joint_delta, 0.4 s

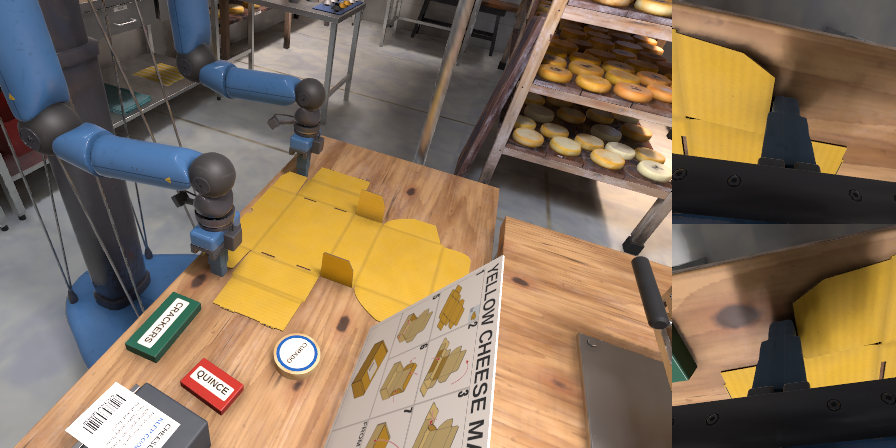R joints -4 -4 101 0 -97 3, 412 -195 14, 0 0 -100, -1 100 0, 0. L joints -1 -4 101 0 -97 1, 410 213 14, -1 0 -100, -1 100 0, 0. Torso joints 736. Base. Camera 769 -690 643, -20 75 -63, 93 36 13

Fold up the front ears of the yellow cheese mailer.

R475504526500471525501 L474503527500471526501
